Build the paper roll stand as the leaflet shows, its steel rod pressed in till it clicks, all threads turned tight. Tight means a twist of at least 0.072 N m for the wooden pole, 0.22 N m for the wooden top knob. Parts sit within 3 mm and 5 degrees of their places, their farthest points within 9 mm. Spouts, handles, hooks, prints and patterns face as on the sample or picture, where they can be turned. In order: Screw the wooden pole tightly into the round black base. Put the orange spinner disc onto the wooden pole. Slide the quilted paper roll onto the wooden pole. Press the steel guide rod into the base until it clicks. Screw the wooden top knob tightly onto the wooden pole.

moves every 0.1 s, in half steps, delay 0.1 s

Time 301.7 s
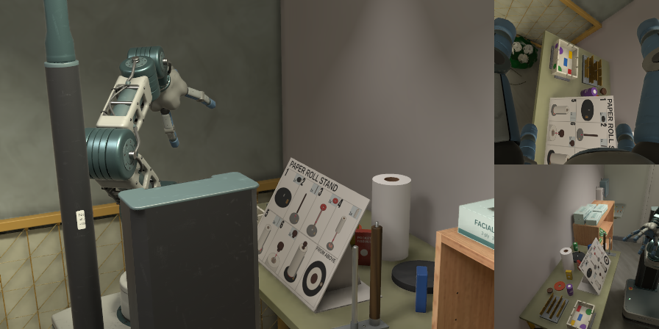C516 R453586680509554583600493494161t500407658i593500658m500593658r407500658e435584563

B506501515
R502500501
B502501498
B505501490
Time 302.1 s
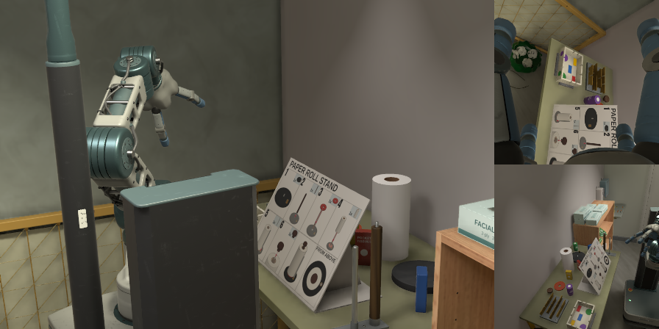C516 R449586682507554584600493496161t500407658i593500658m500593658r407500658e435584563

B509501481
B514500470
R502500501 B518500460
B522500452
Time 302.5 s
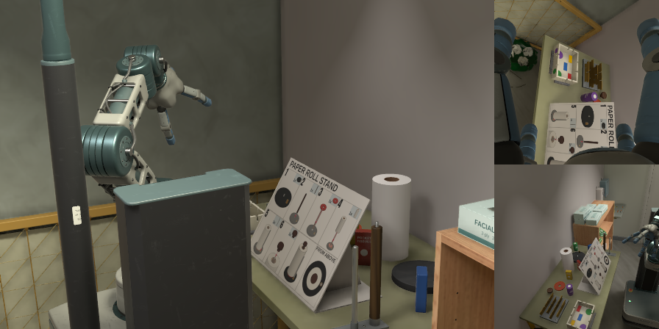C516 R454586686512554583599493490161t500407658i593500658m500593658r407500658e433584568

R502500501 B526499444
R502500501 B529499435
B531498428
B534498424
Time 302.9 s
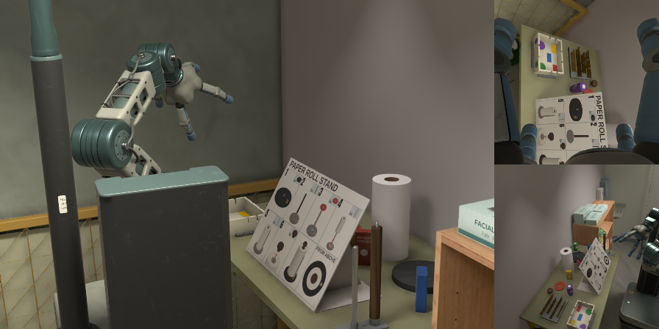C516 R472586697527554580596493473161t500407658i593500658m500593658r407500658e430584586

R502500500 B537497419
B539496416
B540496414
B540496416
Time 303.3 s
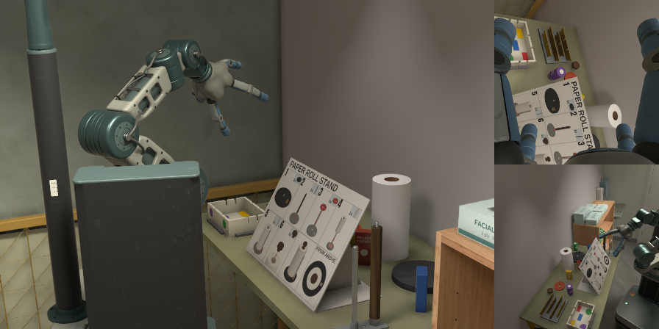C516 R494586704543554572588493453161t500407658i593500658m500593658r407500658e430584601

B541496415
B541495415
B541495417
B540496422
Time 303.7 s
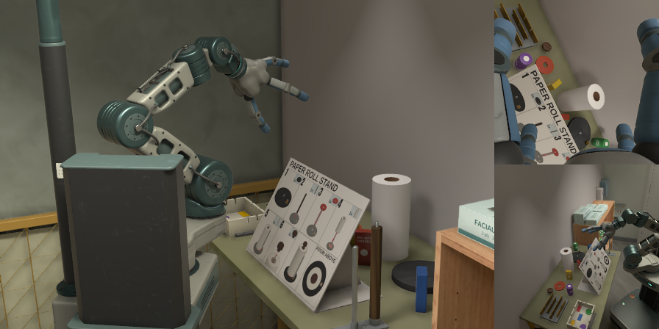C516 R527586707562554557571493430161t500407658i593500658m500593658r407500658e437584629

B538496427
B536496429
B534496434
B532497441
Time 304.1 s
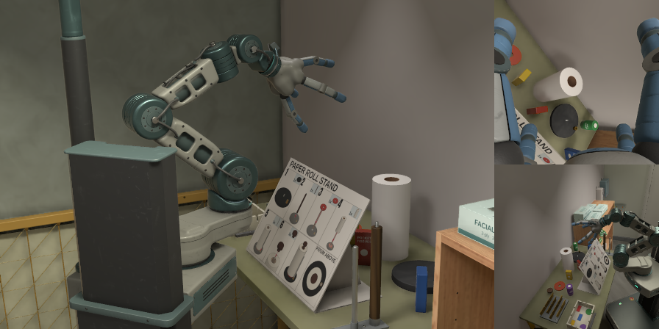C516 R552586702573554541553493416161t500407658i593500658m500593658r407500658e447584647

B529497448
B525497453
B521498460
B517498468
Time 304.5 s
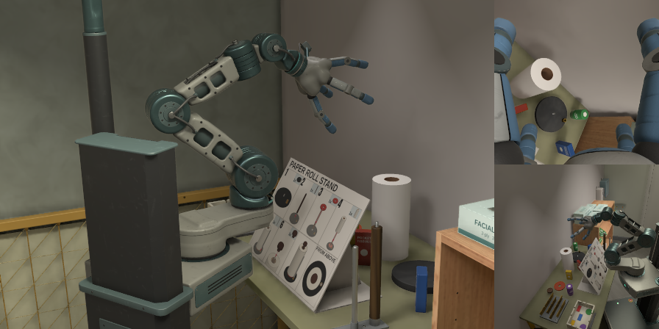C516 R569586696578554530540493409161t500407658i593500658m500593658r407500658e456584658

B514498474
R499500501 B510498481
B505498490
R497498500
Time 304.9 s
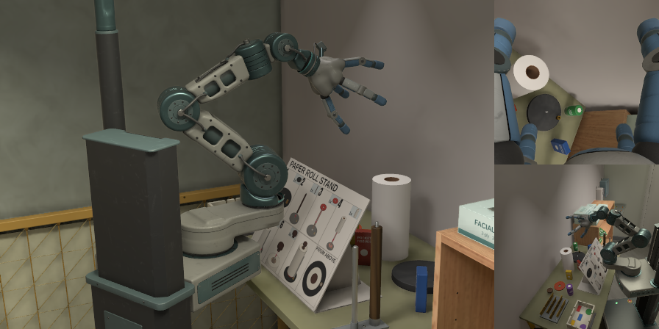C516 R575586694580554525534493406161t500407658i593500658m500593658r407500658e460584662

hold
R500500500
hold
hold
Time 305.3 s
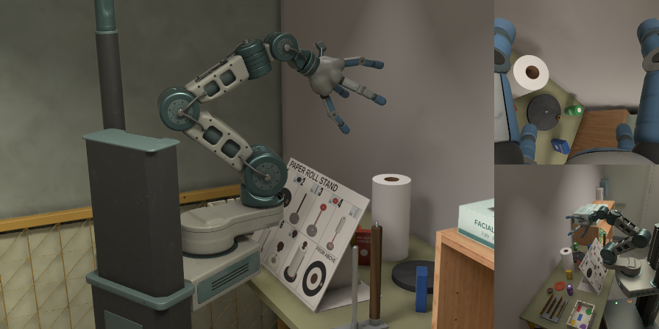C516 R574586694580554525534493406161t500407658i593500658m500593658r407500658e460584662

hold
hold
hold
hold
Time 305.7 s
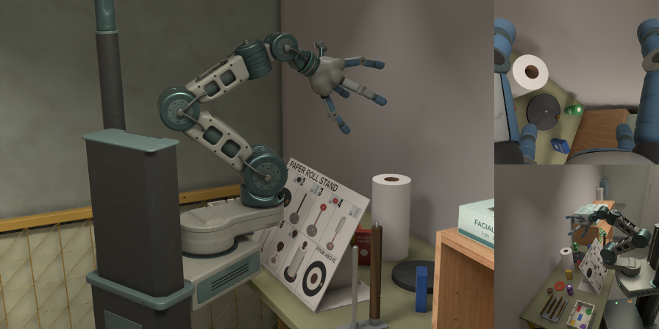C516 R575586694580554525534493406161t500407658i593500658m500593658r407500658e460584662

B500500500 E495501
E475506
E444513
E410521
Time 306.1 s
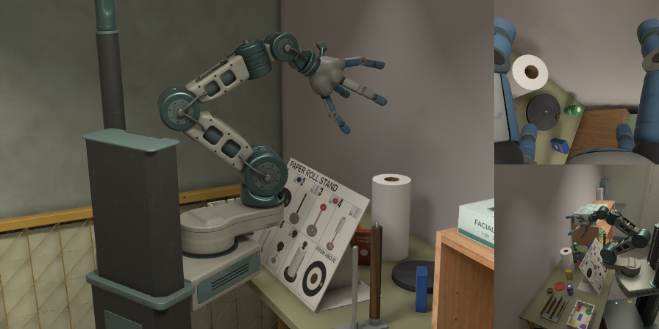C516 R575586694580554525534493406161t500407658i593500658m500593658r407500658e460584662

E385527
E373530
E378528
E398524
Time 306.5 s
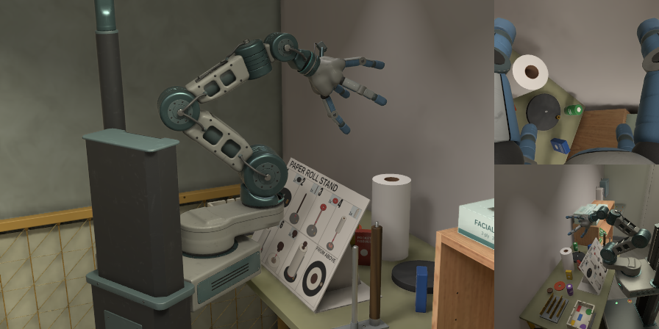C516 R575586694580554525534493406161t500407658i593500658m500593658r407500658e460584662

E431516
hold
hold
hold
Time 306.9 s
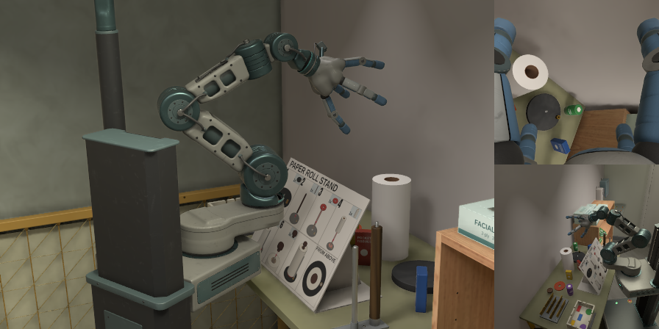C516 R575586694580554525534493406161t500407658i593500658m500593658r407500658e460584662

hold
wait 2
R500500498t500501500i499500500m500499500r501500500
R499504492492498501500t500512500i488500500m500488500r512500500
R500508482484496502500
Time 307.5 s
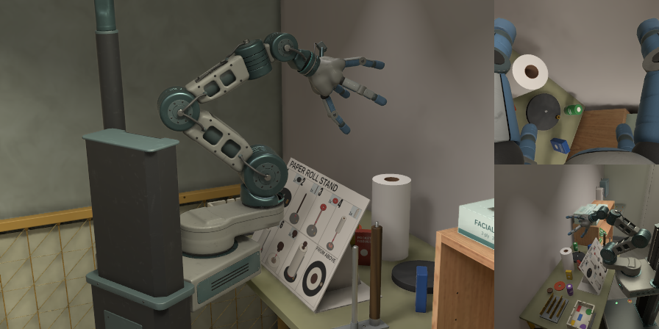C516 R575587693580555524535491407161t500411658i590500658m500590658r410500658e460584662

R499512472476492504500t500511499i489500499m500489499r511500499
R498518462468490505500t500511499i490500499m500490499r510500499
R499522452463486508500t500512500i489500500m500489500r511500500
R499524450459484510500t500513500i488500500m500488500r512500500
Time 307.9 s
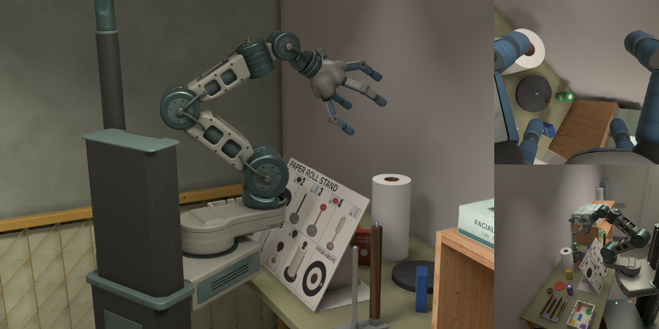C516 R574590685576562517542472414129t500427657i575500657m500575657r425500657e461583664

R500526444459482510500t500513500i488500500m500488500r512500500
R498526444459480512500t500512500i488500500m500488500r512500500
R496526444461478514500t500512500i488500500m500488500r512500500
R498526444461478516500t500512500i488500500m500488500r512500500
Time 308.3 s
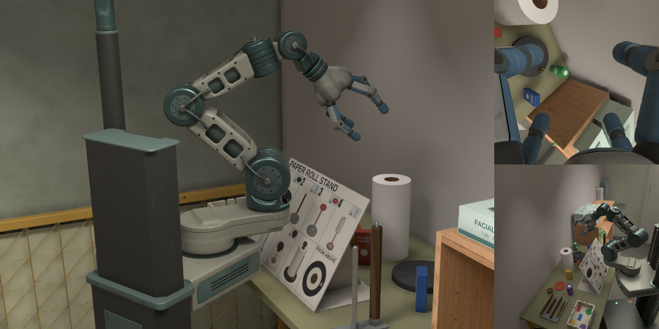C516 R573596673568572508557453433099t500443657i561500658m500561658r439500658e465581667

R500526444464478518500t500512500i488500500m500488500r512500500
R500526444464476520500t500512500i488500500m500488500r512500500
R498528440466474522500t500512500i488500500m500488500r512500500
R498528440470472521500t500512500i488500500m500488500r512500500
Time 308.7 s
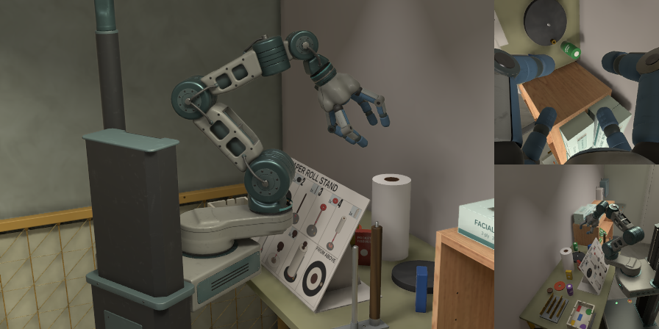C516 R573602660557582498575448459070t500458657i547500658m500547658r453500658e471578670

R498528440472472521500t500511500i488500500m500488500r512500500
R500528438472470523500t500505500i488500500m500488500r512500500
R500528440474468525500t500503500i494500500m500494500r506500500
R498528438478466524500
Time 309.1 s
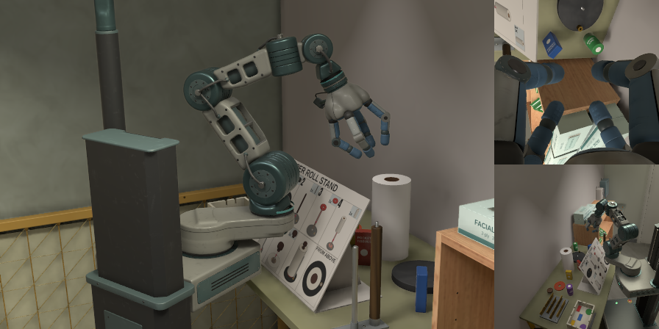C516 R572609647543590493589456488047t500468657i534500658m500534658r466500658e481572673

R497528436483466526500t500507498i492500497m500492497r508500497
R499530436483466526500t500501500i498500500m500498500r502500500
R500530438487464526500t500505498i491500497m500491497r509500497
R496528438489462525500t500497501i501500501m500501501r499500501
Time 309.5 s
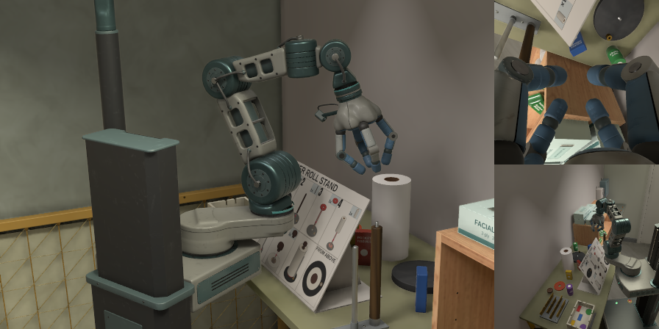C516 R572616634528596492595474517038t500472657i529500656m500529656r471500656e493566673

R497528432492460523500i502500501m500502501r498500501
R497530436494460523500
R497528436496460523500
R500528438500460522500
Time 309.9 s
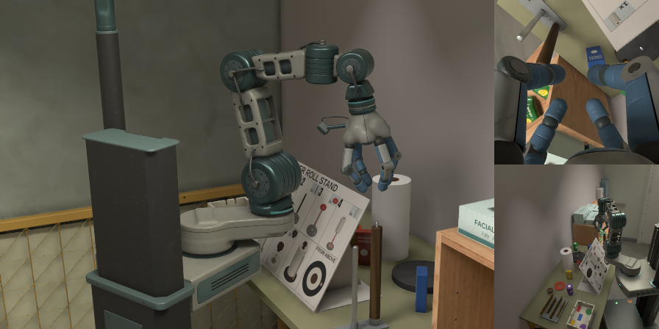C516 R571622619513599495589491546042t500469657i530500657m500530657r470500657e504562664

R500526444502462520500
R499522452504466516500
R498516464503476510500
R499512474503484506500
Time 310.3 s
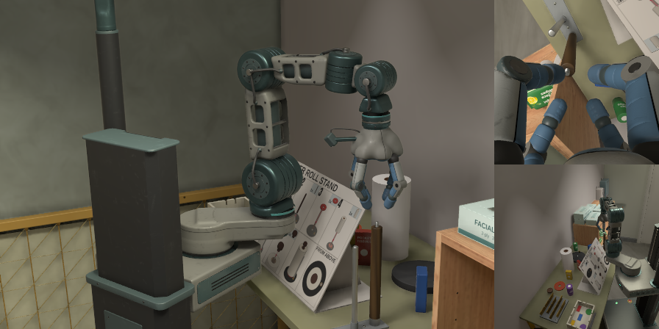C516 R570626609502600499577499564043t500469657i531500657m500531657r469500657e511561656

R501506488500490504500
hold
hold
hold
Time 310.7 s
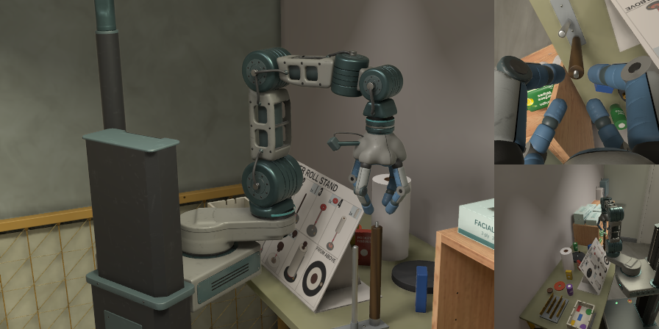C516 R570628607500600500573500569043t500469657i531500657m500531657r469500657e514561652

R500514500
R500530500
R498540500
R498542498t500505500i495500500m500495500r505500500
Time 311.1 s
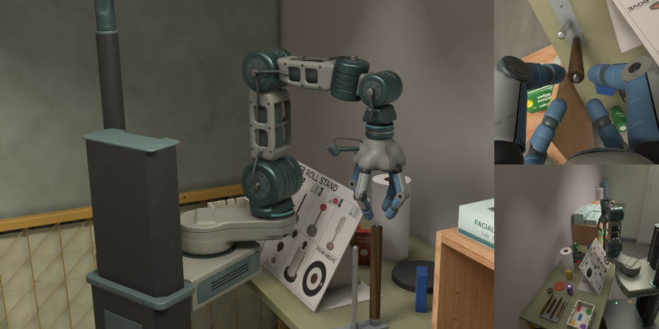C516 R570633607500600500573500569043t500469657i531500657m500531657r469500657e514561652

R498544498
R500544500t500505500i495500500m500495500r505500500
R500538500t500505500i495500500m500495500r505500500
R500530500t500505500i495500500m500495500r505500500
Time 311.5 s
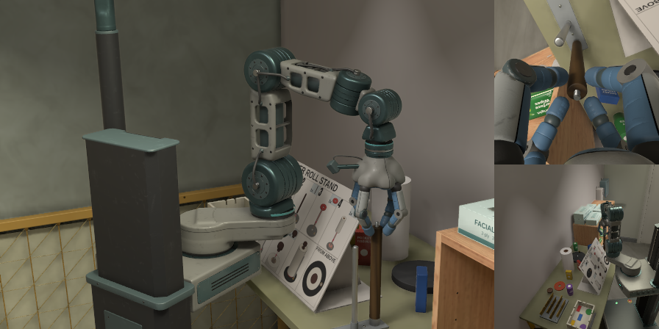C516 R570642607500600500573500569031t500475658i525500657m500525657r475500657e516561652

R500518500t500505500i495500500m500495500r505500500
Rt500505500i495500500m500495500r505500500
Rt500505500i495500500m500495500r505500500
Rt500500499i499500500m500499500r502500500
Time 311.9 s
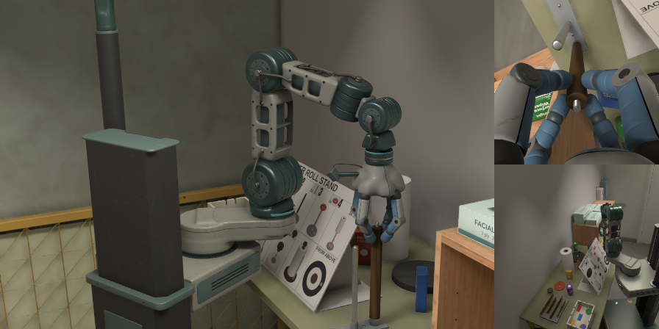C516 R570644607500600500573500569021t500480658i520500658m500521658r480500658e516561651

Rt500511494i483500491m500483491r516500491
Rt500522487i468500479m500468479r532500479
R500498500t500529482i458500468m500458468r541500468
R498482500i460500469r540500469
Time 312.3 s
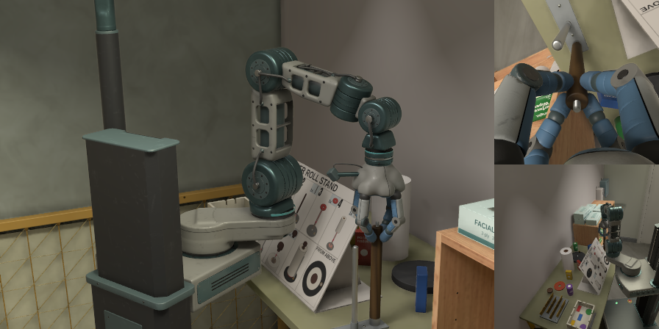C516 R570644607500600500573500569017t500482656i518500657m500518657r482500657e516561651

R500464502m500460469
R507458511500490500500
R517460524500476500500
R529470545500458500500
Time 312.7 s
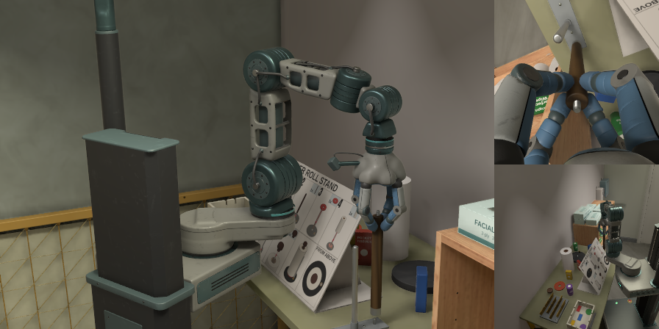C516 R572637609500600500567500574017t500482656i518500657m500518657r482500657e515561653

R541480562500442500500
R545486570500434500500
R548488571500432500500
R548488571500432500500
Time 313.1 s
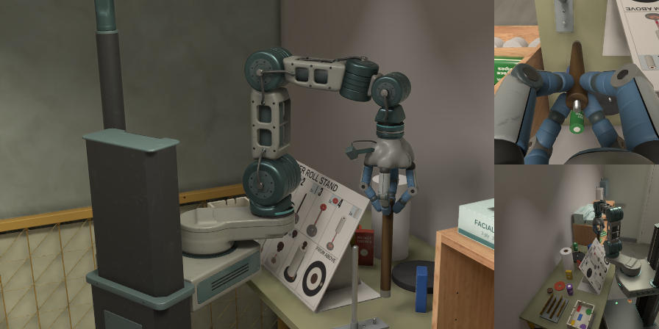C516 R581633623500600499527501596017t500482656i518500657m500518657r482500657e516561655

R546490572502434500500
R548494571502434500500
R548496571500432500500
R550498575500432498500
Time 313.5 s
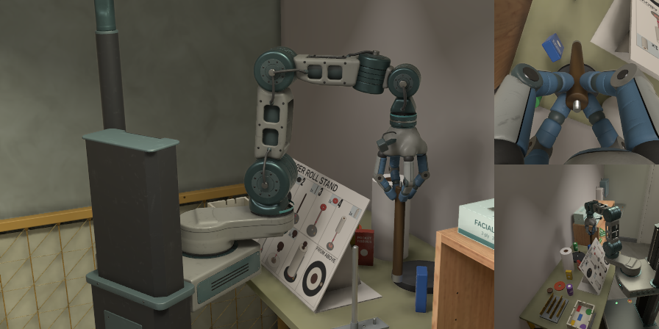C516 R591632639499600500476500597017t500482656i518500657m500518657r482500657e521561655

R550500575502434498500
R548500573502434500500
R550502573500434500500
R548506573500436498500
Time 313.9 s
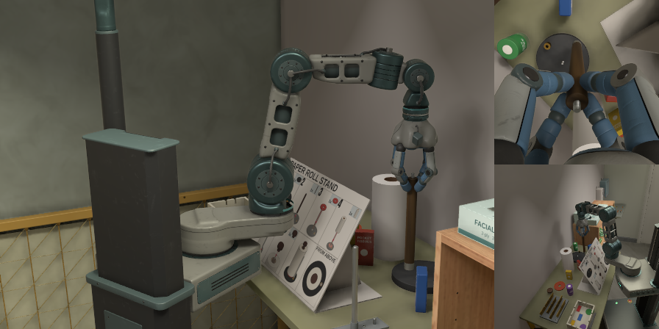C516 R600632653499600500437500578017t500482656i518500657m500518657r482500657e527562657

R543510568502442498500
R533510551502456500500
R524510534500470500500
R512506517500484498500
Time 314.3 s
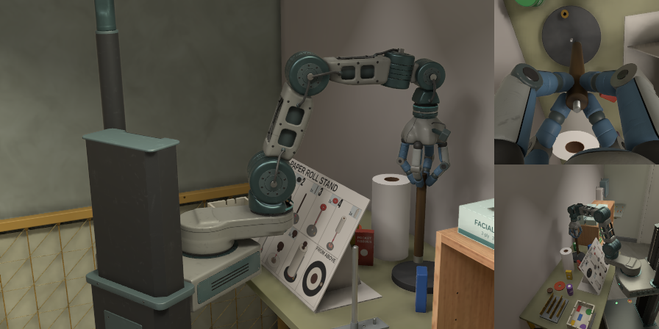C516 R609634667499600500411499546017t500482656i518500657m500518657r482500657e538565661

hold
hold
hold
hold
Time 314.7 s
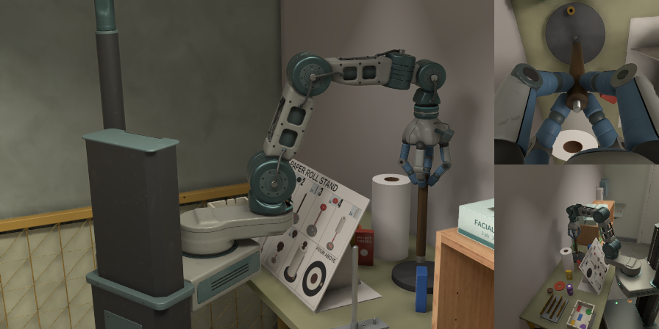C516 R610634667500600500410500544017t500482656i518500657m500518657r482500657e538565661

R502500496
R505502493t500526483i460500469
R507504491
R505504491
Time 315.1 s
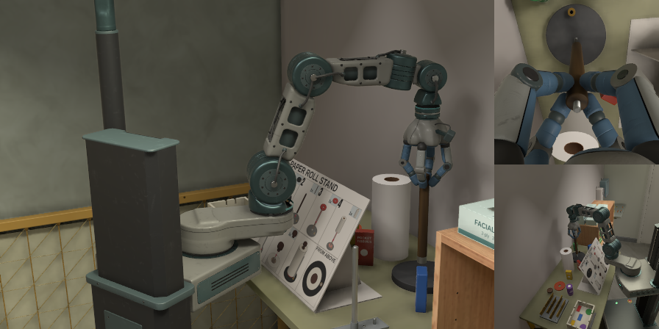C516 R611635666500600500410500545017t500482656i518500657m500518657r482500657e538565660

R503506492
R503506492
R503508494
R504508496
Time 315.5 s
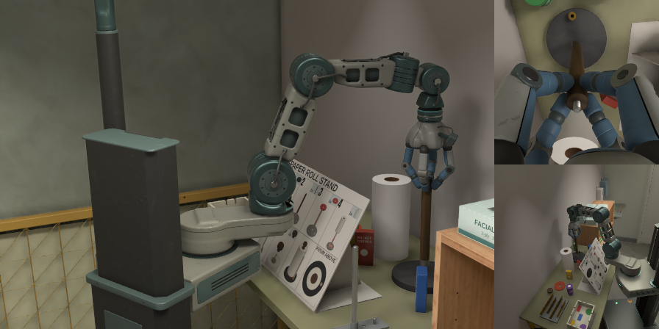C516 R612637664500600500410500545017t500482656i518500657m500518657r482500657e540566660

R502510498
R500510500
R498510500
R498512502
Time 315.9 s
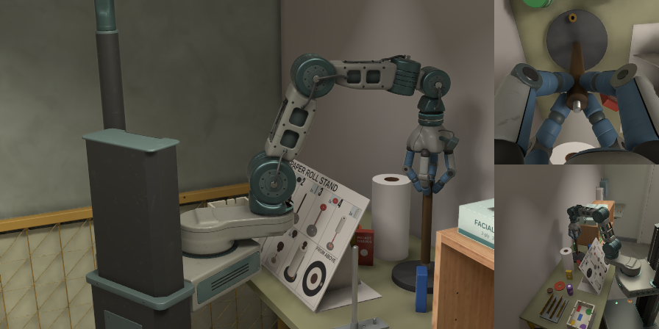C516 R612638664500600500410500545017t500483656i518500657m500518657r482500657e540566659

R500514502
R502500500
hold
R500500500
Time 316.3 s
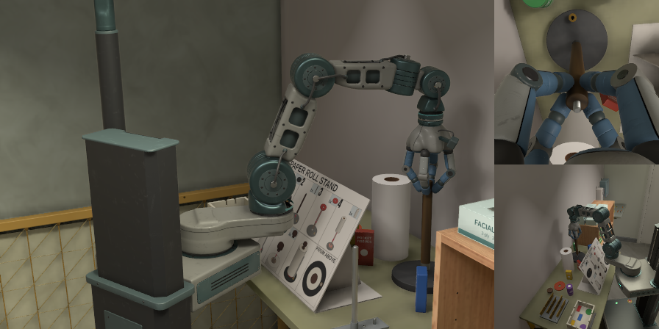C516 R612638664500600500410500545017t500483656i518500657m500518657r482500657e540566659

hold
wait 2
R500502502
R500506502
R500510502
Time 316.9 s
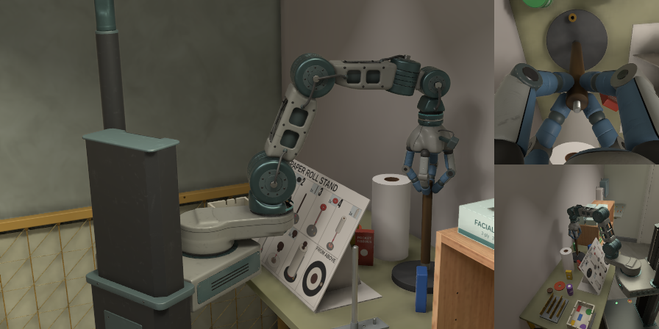C516 R612638664500600500410500545017t500483656i518500657m500518657r482500657e540566660

R498514502
R502500500
R502500500t500525485m500460469
hold
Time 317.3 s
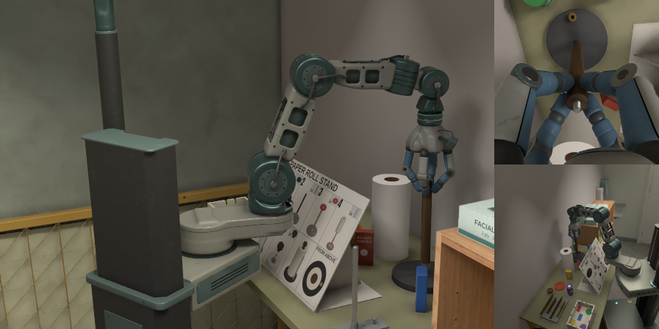C516 R612638664500600500410500545017t500483656i518500657m500518657r482500657e540566660

hold
hold
hold
R496494500
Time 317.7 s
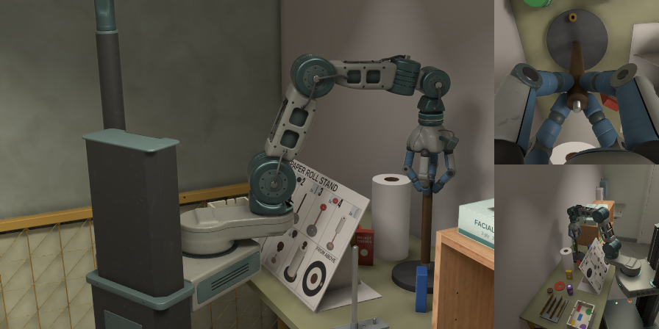C516 R612638664500600500410500545017t500482656i518500657m500518657r482500657e540566660

R496490500
R496490500
hold
hold
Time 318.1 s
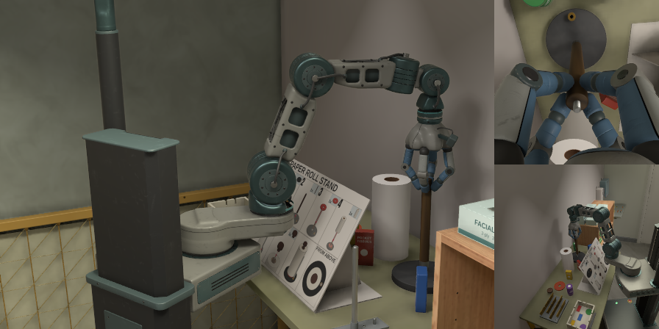C516 R611637664500600500410500545017t500482656i518500657m500518657r482500657e539565660

hold
R502502500
R502506500
R502510500
R502510500
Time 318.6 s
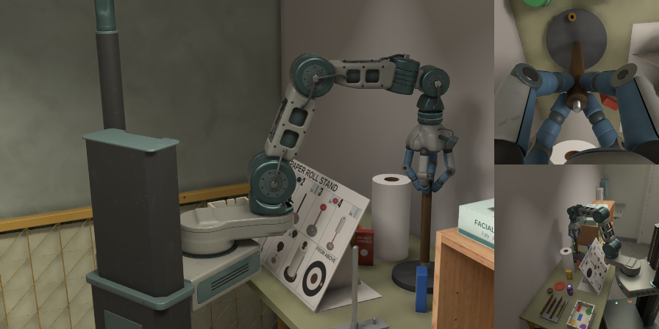C516 R612638664500600500410500545017t500482656i518500657m500518657r482500657e540566660

R500510500
R500512500
R500512500
hold
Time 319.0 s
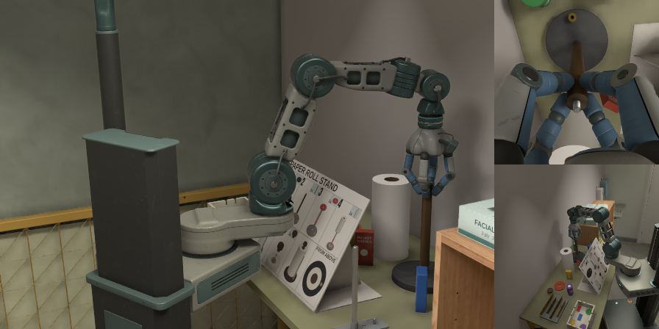C516 R612640664500600500411500545017t500482656i518500657m500518657r482500657e540566660

hold
R498504502500502500500
R498504502502536500500
R498504500502578500500
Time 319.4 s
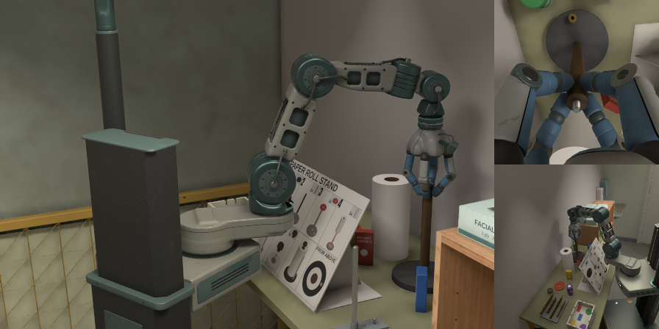C516 R612640664501600501416500554017t500482656i518500657m500518657r482500657e540566660

R500506500500602502500
R498506500500610502500m501459468
R498506500500612500500
R498506500500610500500
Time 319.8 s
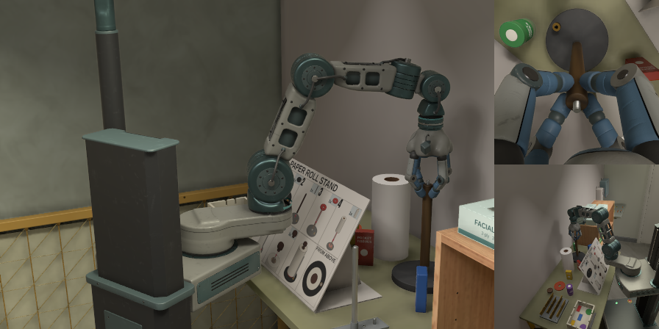C516 R612640664501600501468500595017t500482656i518500657m500518657r482500657e540566662

R498506500500610502500
R496506500500610502500
R496506500500610500500
R496506502500610500500
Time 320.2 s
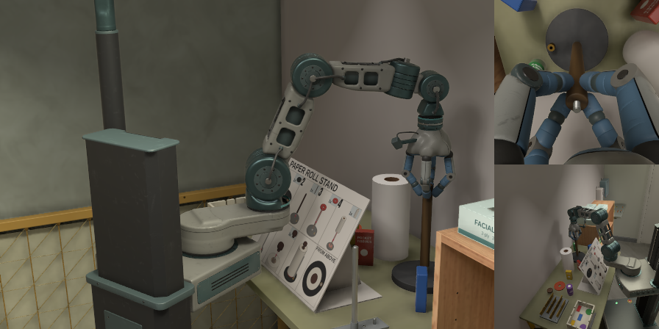C516 R612641664501600500555500584017t500482656i518500657m500518657r482500657e539566665

R496506502500612502500
R496506502502610502500
R496506502500610500500
R496506504500610500500
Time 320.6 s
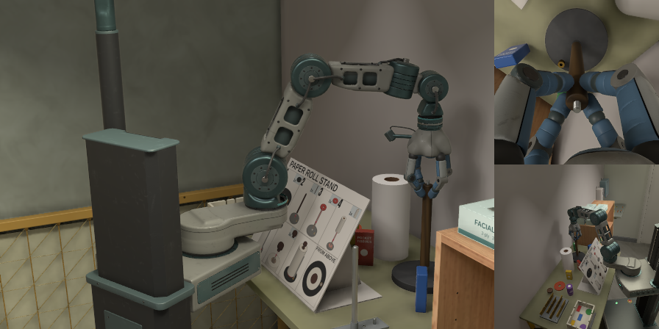C516 R612641664501600499598499518017t500483656i518500657m500518657r482500657e539567668

R496506504500610502500
R496506504502610502500
R496506504502610500500
R498506504500610500500
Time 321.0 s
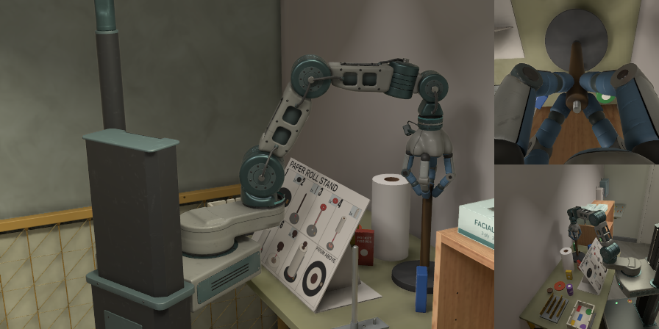C516 R612641664501600500581499441017t500483656i518500657m500518657r482500656e540568670

R498504504500610502500
R498506504500610502500
R498506504500610500500
R498506504502610500500
